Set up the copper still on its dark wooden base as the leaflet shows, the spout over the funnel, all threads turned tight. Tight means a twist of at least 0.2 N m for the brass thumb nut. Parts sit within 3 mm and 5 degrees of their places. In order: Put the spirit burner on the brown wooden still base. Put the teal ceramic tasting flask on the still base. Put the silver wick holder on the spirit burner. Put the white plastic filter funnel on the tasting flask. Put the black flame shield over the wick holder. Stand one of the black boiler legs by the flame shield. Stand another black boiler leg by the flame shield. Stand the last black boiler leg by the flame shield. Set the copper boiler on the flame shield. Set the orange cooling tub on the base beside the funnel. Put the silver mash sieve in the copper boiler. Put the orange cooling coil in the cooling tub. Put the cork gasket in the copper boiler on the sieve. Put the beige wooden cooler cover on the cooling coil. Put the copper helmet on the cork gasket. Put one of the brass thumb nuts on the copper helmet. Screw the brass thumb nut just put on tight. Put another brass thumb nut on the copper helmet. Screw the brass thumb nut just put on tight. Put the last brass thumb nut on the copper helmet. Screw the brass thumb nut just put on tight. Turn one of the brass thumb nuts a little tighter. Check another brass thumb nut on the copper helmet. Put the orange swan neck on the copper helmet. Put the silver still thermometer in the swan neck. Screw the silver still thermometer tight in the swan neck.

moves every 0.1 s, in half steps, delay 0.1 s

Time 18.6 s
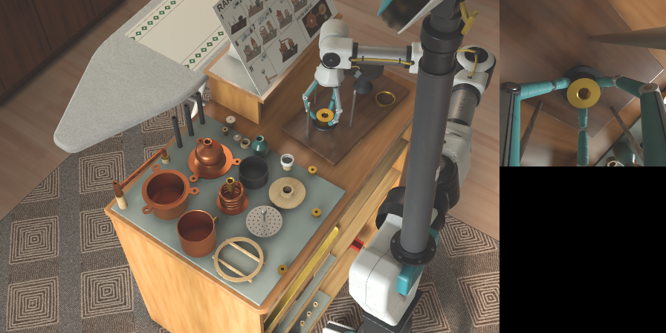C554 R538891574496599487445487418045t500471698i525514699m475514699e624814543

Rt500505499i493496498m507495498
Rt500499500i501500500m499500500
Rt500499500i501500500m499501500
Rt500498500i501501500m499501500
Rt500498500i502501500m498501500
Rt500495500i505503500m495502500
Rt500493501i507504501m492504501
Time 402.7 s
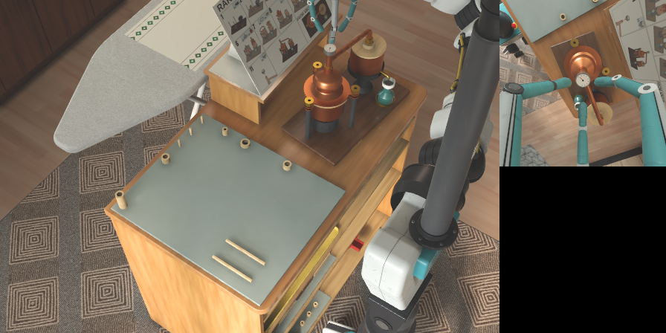C554 R538804573500600500505500600043t500472699i525514699m476514699e618764542

hold
hold
hold
R501496496
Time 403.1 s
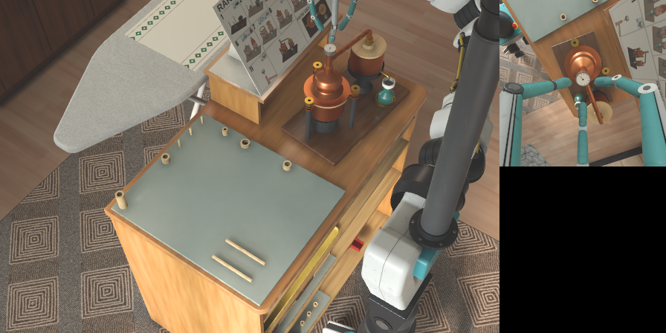C554 R538804573500600500505500600043t500472699i525514699m476514699e618763542

hold
hold
hold
hold
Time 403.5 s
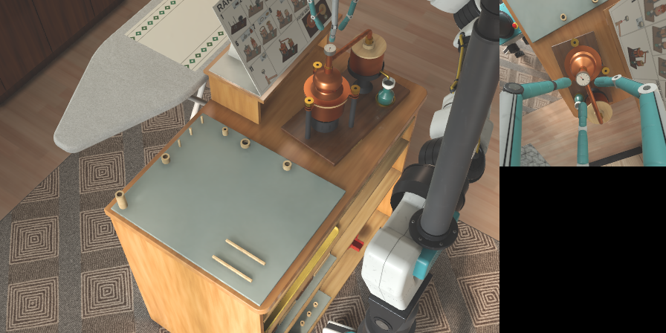C554 R538804573500600500505500600043t500472699i525514699m476514699e618763542

hold
hold
hold
hold
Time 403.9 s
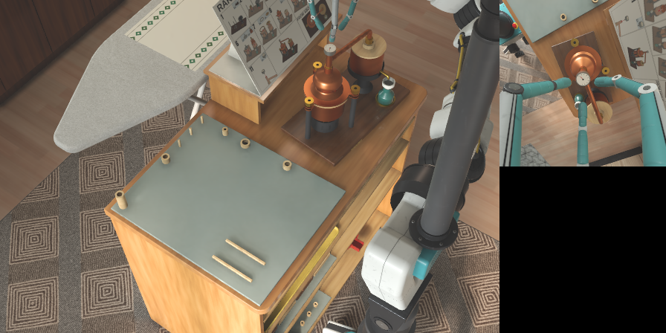C554 R538803573500600500505500600043t500472699i525514699m476514699e618763542

done
